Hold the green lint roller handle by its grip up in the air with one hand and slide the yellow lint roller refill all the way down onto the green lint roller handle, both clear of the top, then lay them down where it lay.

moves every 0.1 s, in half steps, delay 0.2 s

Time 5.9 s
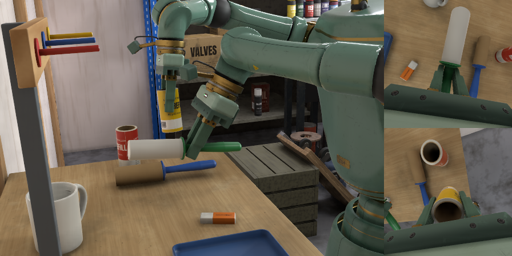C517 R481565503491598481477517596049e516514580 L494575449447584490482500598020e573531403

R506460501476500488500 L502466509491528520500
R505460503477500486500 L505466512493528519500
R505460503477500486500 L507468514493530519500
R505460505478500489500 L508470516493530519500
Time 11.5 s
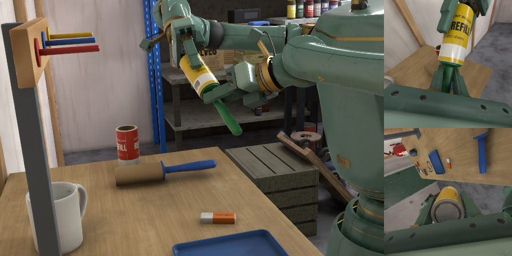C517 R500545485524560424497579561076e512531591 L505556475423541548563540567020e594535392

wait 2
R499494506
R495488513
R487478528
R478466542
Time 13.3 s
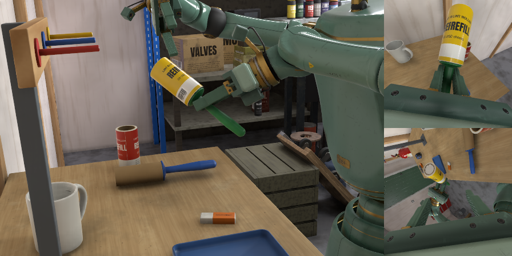C517 R487527507524560423497579561076e515523601 L498556460414550512524518595020e588534395

L490512473511466488500
L492514475511466488500
L493516478511466488500
L493516480511466488500
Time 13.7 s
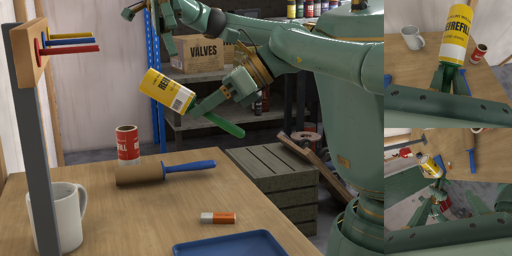C517 R487527507524560423497579561076e515523601 L496559454418557495500509600020e583532397

L494520482509466488500
L495522485509466488500
L497524487511466488500e473482520
L496528489511466490500e471470526
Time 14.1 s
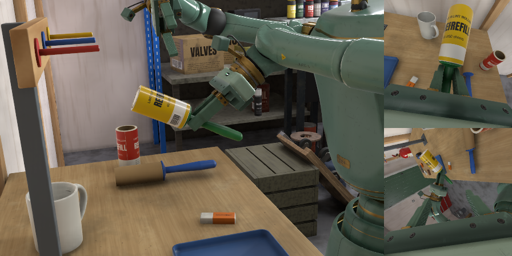C517 R487527507524560423497579561076e515523601 L494564450427566480475502597020e576530401

L494544490509472488500e474476525
L492570490510482486500e480504516
L493582494510492482500e484530508
L497582497513498472500
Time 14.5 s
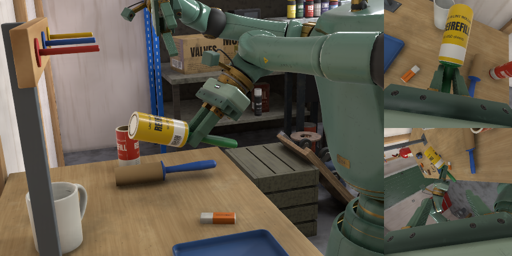C517 R487527507524560423497579561076e515523601 L493577448439574472458499591020e571527406

L500570500514500468500
L501560502515502471500
L501548502511502480500
L502534500507500489500
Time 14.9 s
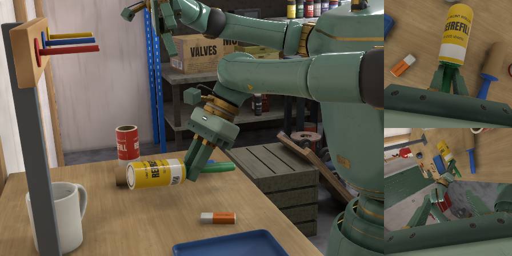C517 R487527507524560423497579561076e515523601 L492590448455587480458499591020e567534408

L502520500
L502510500500500498500
L502504500
hold
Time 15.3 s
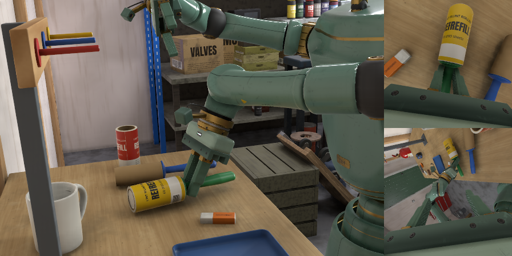C517 R487527507524560423497579561076e515523601 L492596448460590482457499590020e567537408

hold
L502500500500500502530
hold
hold
hold
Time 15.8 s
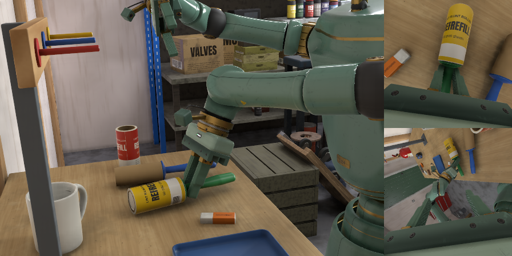C517 R487527507524560423497579561076e515523601 L492597448460590482458499591040e567537408

hold
hold
L502496500
L507484504
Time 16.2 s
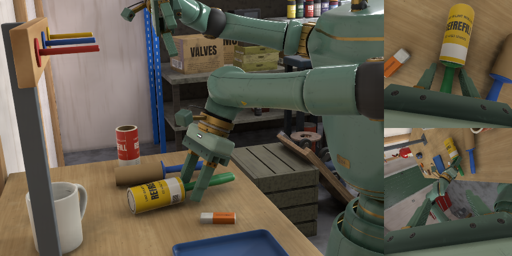C517 R487527507524560423497579561076e515523601 L492597448460590482458499591050e567537408

L515468508
L532446514
L547430519
L560428525
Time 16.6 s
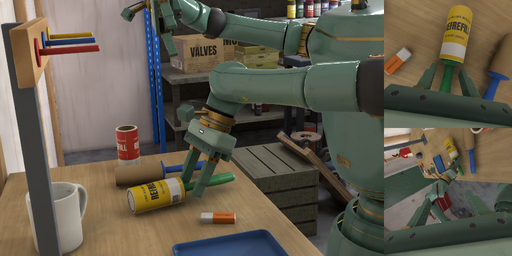C517 R487527507524560423497579561076e515523601 L496590449460590482458499591050e568533407

L563434528499500498500
L552452523
L536470515
L519486507
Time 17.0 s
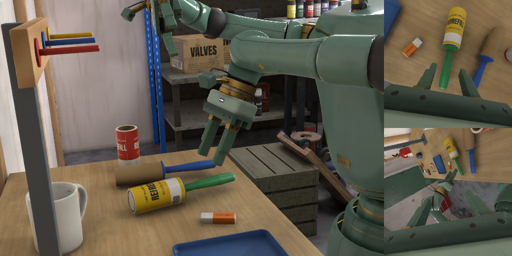C517 R487527507524560423497579561076e515523601 L507577455460590482458499591050e571525406

L506496501500500500500
hold
hold
L502498500
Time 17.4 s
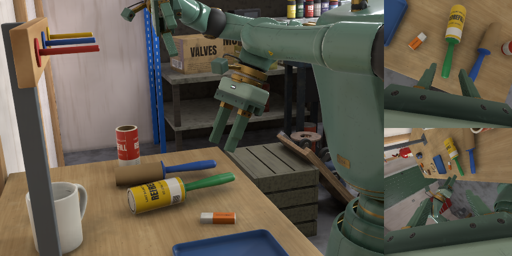C517 R487527507524560423497579561076e515523601 L509575455460590482458499591050e572524405

hold
hold
hold
hold
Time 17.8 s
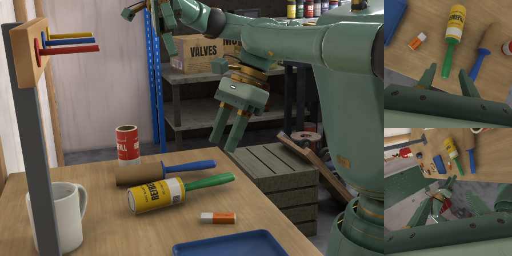C517 R487527507524560423497579561076e515523601 L510575455460590482458499591050e572524405

hold
hold
hold
hold
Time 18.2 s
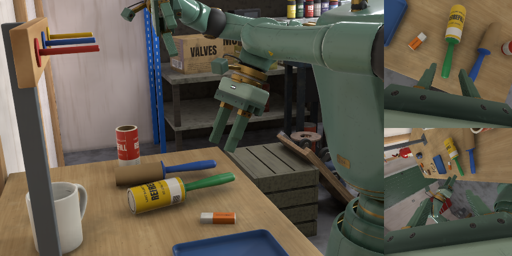C517 R487527507524560423497579561076e515523601 L510575455460590482458499591050e572524405

done
